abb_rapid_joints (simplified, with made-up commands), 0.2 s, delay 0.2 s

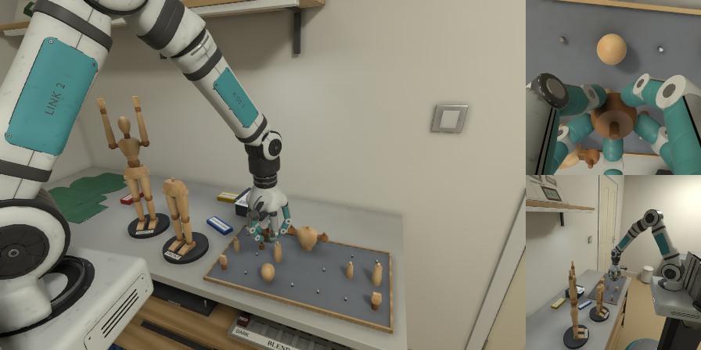R joints 30 26 117 0 36 -65, 462 -237 146, 0 -1 -100, 82 57 0, 32, tips 0 -23 146, 23 -7 146, 15 20 146, -15 20 146, -23 -8 146. Torso joints 752. Camera -141 -408 600, 88 26 -41, 26 -96 -4
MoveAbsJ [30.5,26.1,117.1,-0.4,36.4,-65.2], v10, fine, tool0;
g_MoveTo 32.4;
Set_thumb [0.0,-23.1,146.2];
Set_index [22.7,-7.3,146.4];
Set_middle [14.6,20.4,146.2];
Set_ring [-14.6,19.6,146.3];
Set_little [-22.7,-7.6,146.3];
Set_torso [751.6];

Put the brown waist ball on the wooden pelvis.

MoveAbsJ [19.4,17.3,120.7,-0.4,41.8,-52.8], v300, fine, tool0;
g_MoveTo 17.7;
Set_thumb [0.0,-10.6,140.2];
Set_index [5.7,-1.4,137.4];
Set_middle [4.4,6.1,137.3];
Set_ring [-4.3,4.6,137.3];
Set_little [-5.1,-2.0,136.4];
